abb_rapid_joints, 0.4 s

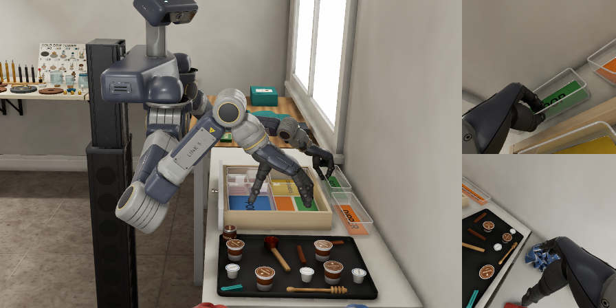R joints 94 70 -40 101 78 -104 -7, 350 -487 1069, 0 0 -100, 100 0 0, 96, tips 15 -12 123, 21 106 124, 4 106 125, -13 107 122, -28 104 102. L joints 54 55 -84 84 25 -53 42, 617 263 825, 18 1 -98, -98 -8 -18, 0, tips 15 -41 124, 24 -51 125, 6 -53 125, -10 -40 62, -21 -39 56. Torso joints 541. Base. Camera 211 -1525 1531, 3 94 -33, 100 -2 2
T_ROB_R: MoveAbsJ [94.1,69.7,-40.4,101.2,78.4,-103.6,-7.2], vmax, fine, tool0;
T_ROB_R: g_MoveTo 96.0;
T_ROB_R: Set_thumb [14.9,-12.0,123.1];
T_ROB_R: Set_index [21.1,105.6,124.2];
T_ROB_R: Set_middle [3.9,106.3,125.3];
T_ROB_R: Set_ring [-12.6,106.7,121.6];
T_ROB_R: Set_little [-28.2,104.4,102.2];
T_ROB_L: MoveAbsJ [53.9,55.2,-83.5,84.0,25.4,-53.1,41.9], vmax, fine, tool0;
T_ROB_L: g_MoveTo 0.0;
T_ROB_L: Set_thumb [14.6,-40.7,123.5];
T_ROB_L: Set_index [24.3,-51.3,125.4];
T_ROB_L: Set_middle [6.4,-52.7,125.1];
T_ROB_L: Set_ring [-9.5,-40.0,62.0];
T_ROB_L: Set_little [-20.9,-39.5,55.8];
Set_torso [541.2];
Set_base [0.0,0.0,0.0];

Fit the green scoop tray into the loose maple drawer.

T_ROB_R: MoveAbsJ [94.2,69.5,-40.5,101.2,78.3,-103.5,-7.3], vmax, fine, tool0;
T_ROB_L: MoveAbsJ [53.7,57.1,-83.6,84.9,26.9,-54.3,42.5], vmax, fine, tool0;
T_ROB_L: Set_thumb [21.7,-79.5,100.6];
T_ROB_L: Set_index [17.5,-30.0,115.1];
T_ROB_L: Set_middle [4.3,-32.4,112.1];
T_ROB_L: Set_ring [-9.5,-40.9,57.2];
T_ROB_L: Set_little [-21.2,-40.8,52.4];
Set_torso [542.2];
Set_base [-0.2,0.1,0.0];
